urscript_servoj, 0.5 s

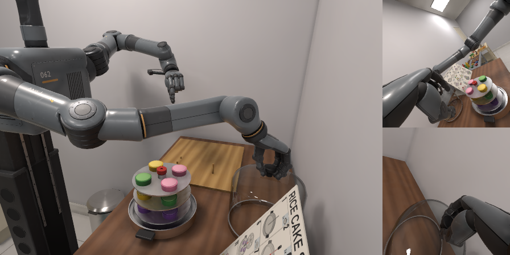R joints 70 16 -46 46 50 -55 13, 791 -21 200, 5 2 -100, 90 43 5, 16, tips 17 32 122, 25 67 124, 6 62 124, -14 60 121. L joints 93 126 -93 136 165 -36 -71, 430 226 334, 25 -43 -87, -43 75 -50, 22, tips 17 -20 123, 26 -73 125, 6 -44 74, -13 -40 67. Torso joints 759. Base. Camera 705 -627 544, -22 91 -35, 97 24 1
servoj([1.2230, 0.2741, -0.7981, 0.8100, 0.8640, -0.9633, 0.2188]) # right
rq_move(213) # right
set_thumb([0.017, 0.032, 0.122]) # right
set_index([0.025, 0.067, 0.124]) # right
set_middle([0.006, 0.062, 0.124]) # right
set_ring([-0.014, 0.060, 0.121]) # right
servoj([1.6191, 2.1989, -1.6292, 2.3720, 2.8799, -0.6276, -1.2307]) # left
rq_move(197) # left
set_thumb([0.017, -0.020, 0.123]) # left
set_index([0.026, -0.073, 0.125]) # left
set_middle([0.006, -0.044, 0.074]) # left
set_ring([-0.013, -0.040, 0.067]) # left
set_torso([0.759])
set_base([0.000, 0.000, 0.0000])

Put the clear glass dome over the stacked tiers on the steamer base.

servoj([1.2152, 0.2879, -0.7939, 0.8479, 0.8531, -0.9789, 0.2343]) # right
rq_move(251) # right
set_thumb([0.019, 0.046, 0.118]) # right
set_index([0.024, 0.057, 0.121]) # right
set_middle([0.006, 0.057, 0.122]) # right
servoj([1.6193, 2.2047, -1.6290, 2.3765, 2.8804, -0.6283, -1.2320]) # left
rq_move(196) # left
set_base([0.000, 0.000, 0.0002])
